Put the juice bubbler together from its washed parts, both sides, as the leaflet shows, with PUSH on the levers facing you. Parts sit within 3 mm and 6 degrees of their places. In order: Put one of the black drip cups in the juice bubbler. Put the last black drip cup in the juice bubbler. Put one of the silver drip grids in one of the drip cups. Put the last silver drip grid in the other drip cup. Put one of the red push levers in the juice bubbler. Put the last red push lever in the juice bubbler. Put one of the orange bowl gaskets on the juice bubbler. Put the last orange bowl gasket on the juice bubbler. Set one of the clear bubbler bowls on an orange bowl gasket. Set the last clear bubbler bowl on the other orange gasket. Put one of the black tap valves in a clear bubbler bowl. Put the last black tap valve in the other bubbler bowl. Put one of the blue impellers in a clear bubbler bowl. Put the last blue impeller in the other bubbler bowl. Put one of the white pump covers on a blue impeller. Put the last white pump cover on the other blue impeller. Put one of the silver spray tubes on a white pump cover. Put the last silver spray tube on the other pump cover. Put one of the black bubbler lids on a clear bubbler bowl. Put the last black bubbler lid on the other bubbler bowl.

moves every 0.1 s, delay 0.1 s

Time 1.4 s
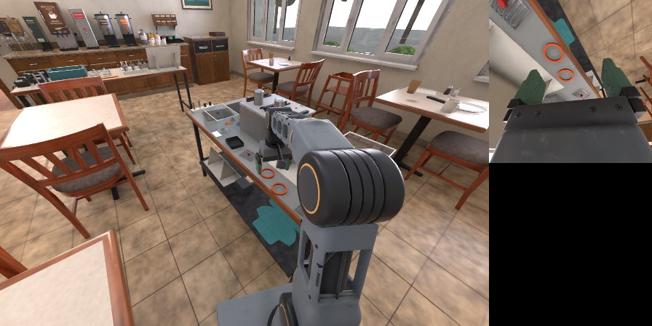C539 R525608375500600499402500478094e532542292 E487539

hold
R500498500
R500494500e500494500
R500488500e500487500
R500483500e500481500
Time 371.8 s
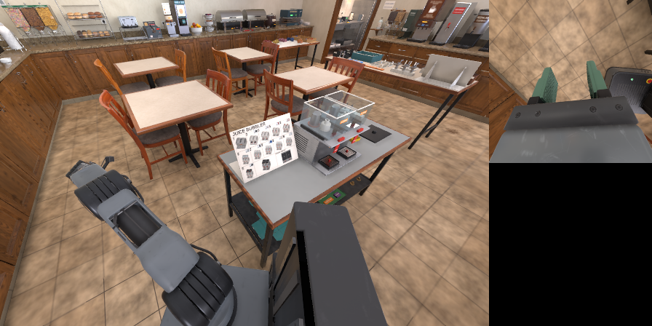C542 R349663386496592540599499512050e419588317 E417543

B575495429
B575495428
B573495429
B572495431
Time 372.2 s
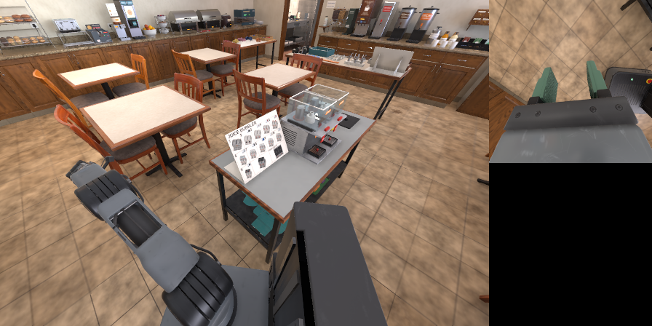C542 R349663386496592540599499512050e416588320 E417543

B571495433
B570495434
B567495437
B564495439
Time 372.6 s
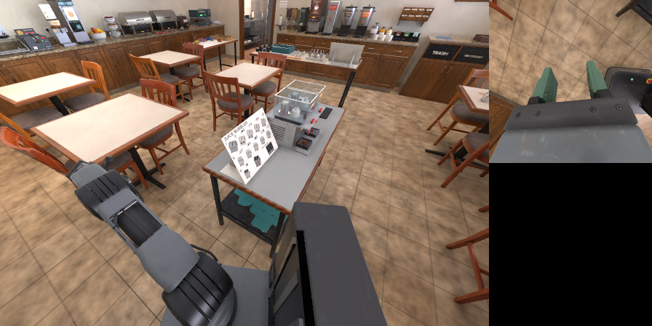C542 R349663386496592540599499512050e416588320 E417543

R500500500 B561496443
B559496446
B556496449
R500500500 B551497452
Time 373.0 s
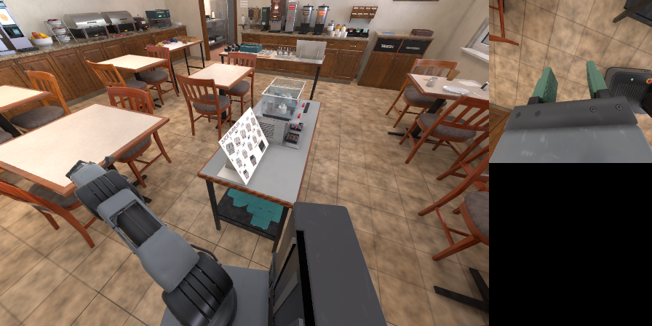C542 R349664386496592540599499512050e416588320 E417543

B547497458
B543498462
R500500500 B539498467
B534498471
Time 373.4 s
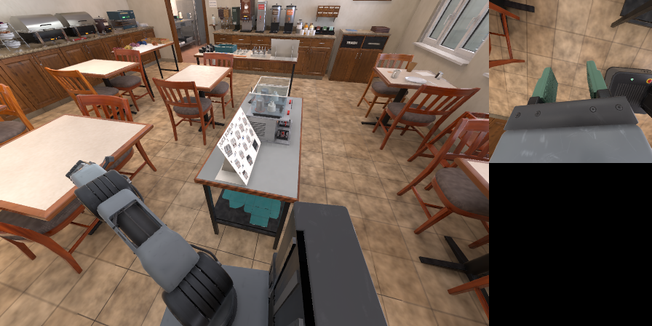C542 R349664386496592540599499512050e416588319 E417543

B529499475
B524499482
R500499498 B519499486
B514499489
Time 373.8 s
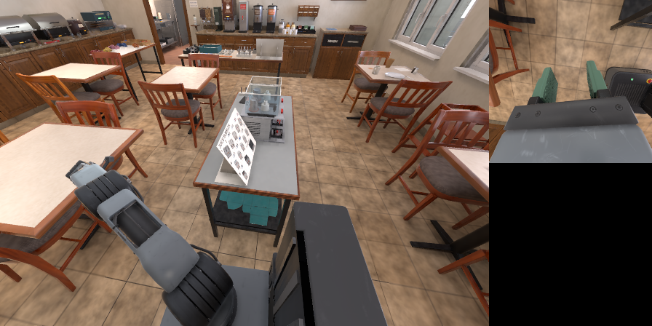C542 R349664386496592540599499512050e416588319 E417543

B509499494
B505499497
hold
hold
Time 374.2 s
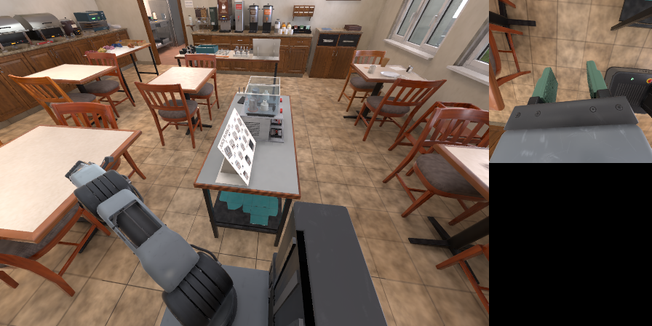C542 R349663385496592540599499512050e416588319 E417543

hold
hold
B500500500
B502500499
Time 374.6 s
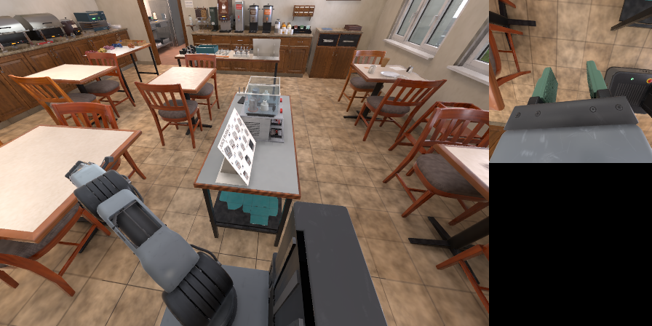C542 R349663385496592540599499512050e416588319 E417543

B506500494
B511500489
B517500485
B522500482
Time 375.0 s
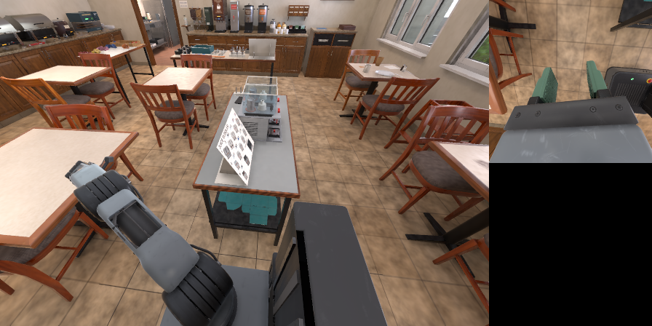C542 R349663385496592540599499512050e415588319 E417543

B527500478
R500500501 B532500474
B536499469
B541499463
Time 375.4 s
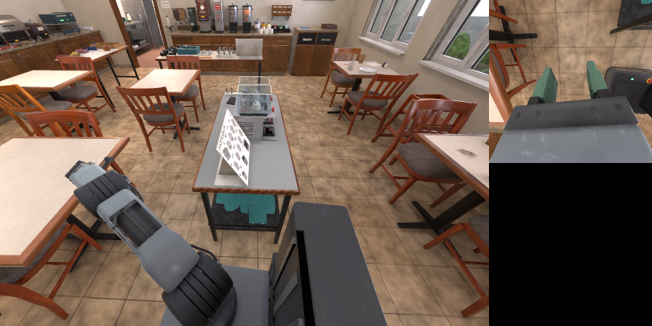C542 R349663386496592540599499512050e416588320 E417543

B545499459
R500500500 B550499455
B554498449
R500501501 B557498445
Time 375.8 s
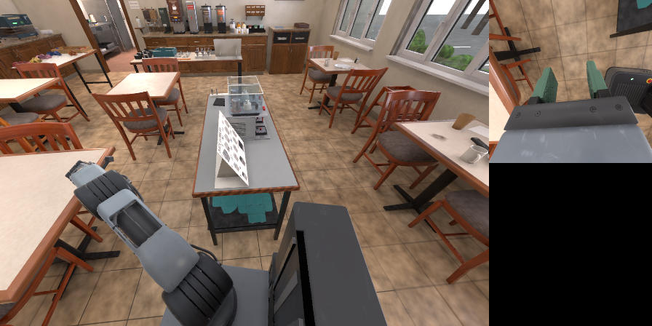C542 R349663386496592540599499512050e416588320 E417543

B559497442
B562497438
B566497435
B568496433
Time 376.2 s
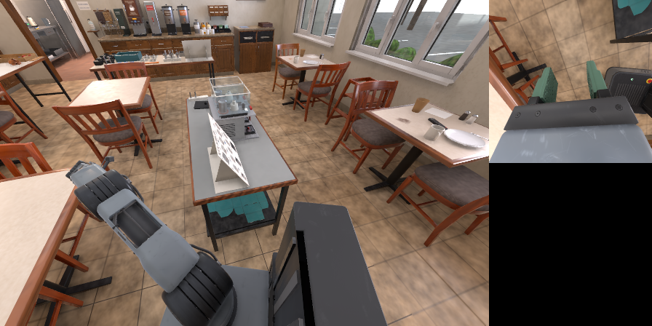C542 R349663386496592540599499512050e416588320 E417543

B570496430
B572495428
B573495429
R501500501 B574495427
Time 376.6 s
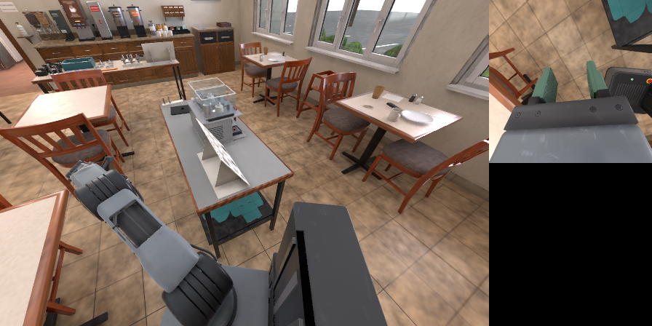C542 R349663386496592540599499512050e416588320 E417543

B575495428
B574495427
B574495426
B573495428
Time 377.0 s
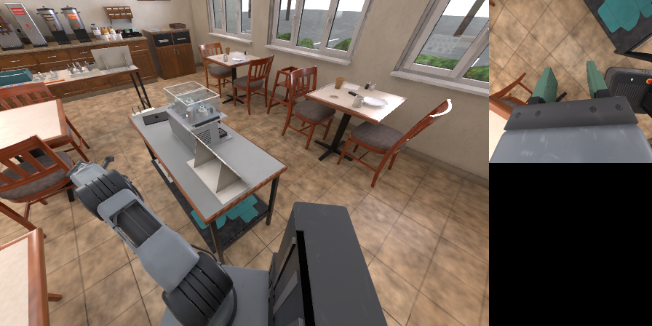C542 R349664386496592540599499512050e416588320 E417543

B573495429
B572495430
B570495432
B567495434
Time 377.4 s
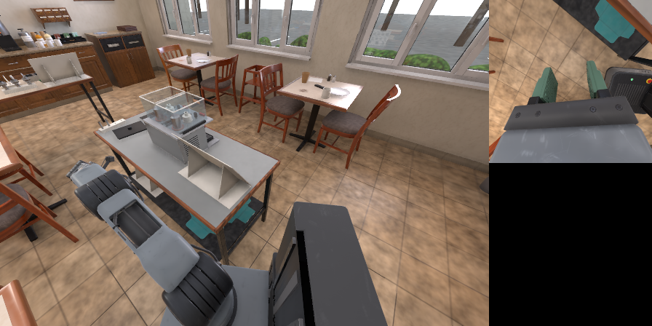C542 R349663386496592540599499512050e416588320 E417543

B566495437
R500500500 B563496441
B559496445
B556496447
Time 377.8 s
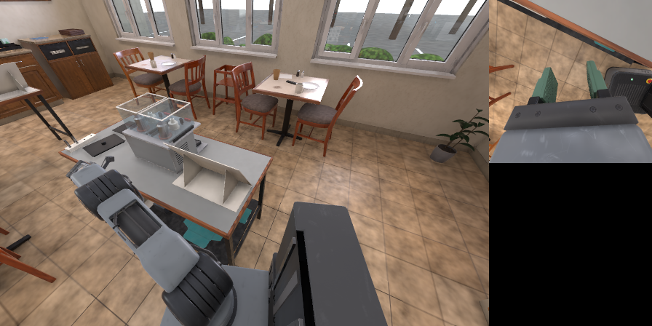C542 R349663386496592540599499512050e418588318 E417543

B552497451
B549497457
R500499499 B545498460
B541498464
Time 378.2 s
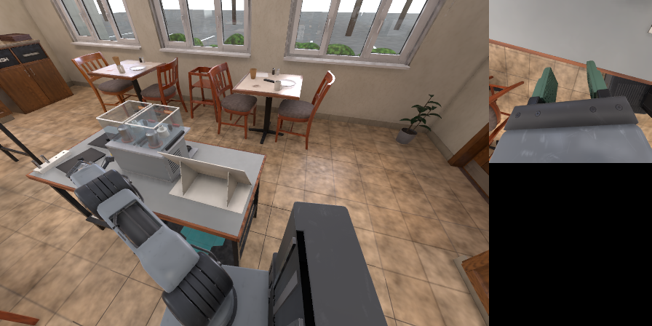C542 R349663386496592540599499512050e418588318 E417543

B535498469
R500500500 B531499474
R500500500 B526499480
B521499485
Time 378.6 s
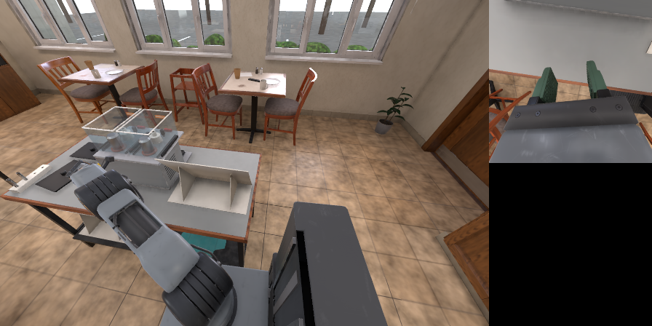C542 R349664386496592540599499512050e417588319 E417543

R500499499 B516499488
B511500493
B505500496
hold
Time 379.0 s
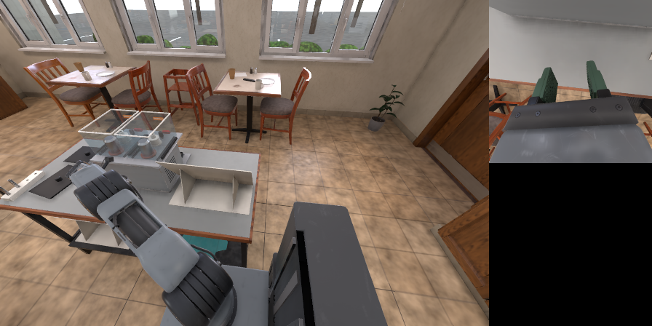C542 R349663385496592540599499512050e416588319 E417543

hold
hold
hold
B502500500
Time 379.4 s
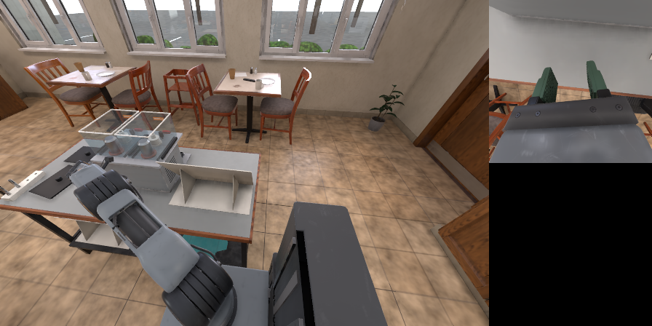C542 R349663385496592540599499512050e416588319 E417543

B506500501
B513500501
B521500501
B528500503
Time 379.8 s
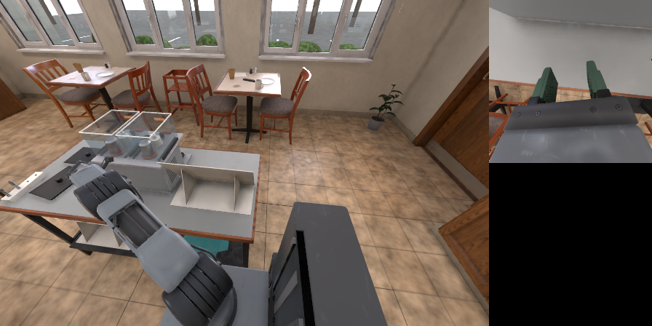C542 R349663385496592540599499512050e417588319 E417543

B534500505
B540501505
B547501504
B552501502
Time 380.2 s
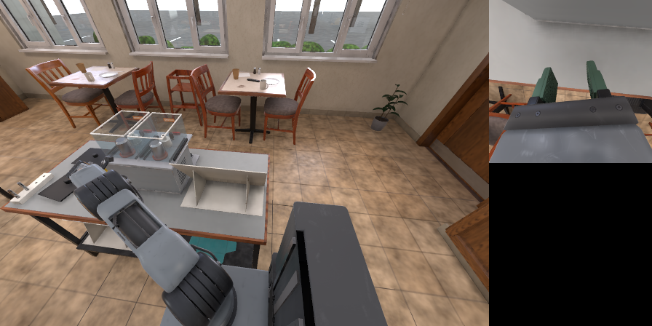C542 R349663385496592540599499512050e415588319 E417543

B556501500
B561501500
B565501499
B568501498
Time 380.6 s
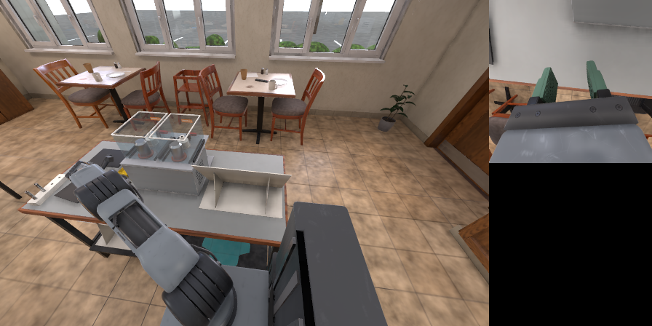C542 R349663385496592540599499512050e416588319 E417543

B570501498
B571500497
B572500496
B573500497
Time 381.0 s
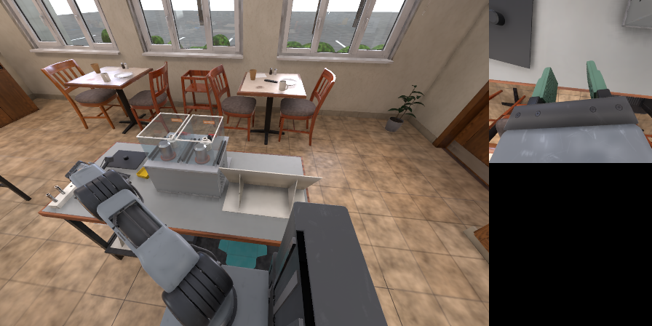C542 R349663385496592540599499512050e415588319 E417543

B572500499
B571500498
B569500498
B565500498
